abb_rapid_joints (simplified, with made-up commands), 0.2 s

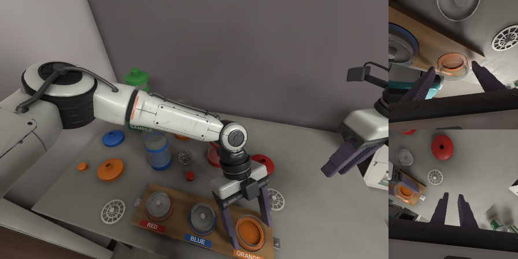R joints 104 71 -91 121 100 -98 36, 369 -310 178, 0 0 -100, 26 -97 0, 25. L joints 92 -1 -113 87 131 -56 98, 268 -132 39, -50 -29 -82, 50 -87 0, 94. Torso joints 390. Base. Head 3 45. Camera 151 4 511, 70 4 -71, 5 -100 0
T_ROB_R: MoveAbsJ [103.6,70.8,-90.9,121.2,100.0,-98.1,35.9], v10, fine, tool0;
T_ROB_R: g_MoveTo 24.6;
T_ROB_L: MoveAbsJ [91.6,-0.9,-112.7,86.8,131.0,-56.4,98.2], v10, fine, tool0;
T_ROB_L: g_MoveTo 94.2;
Set_torso [389.7];
Set_base [0.0,0.0,0.0];
Set_head [3.0,45.3];

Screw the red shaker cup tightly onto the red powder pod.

T_ROB_L: MoveAbsJ [92.1,-0.7,-112.3,87.1,131.2,-56.7,98.5], v30, fine, tool0;
Set_base [-0.1,0.0,0.0];
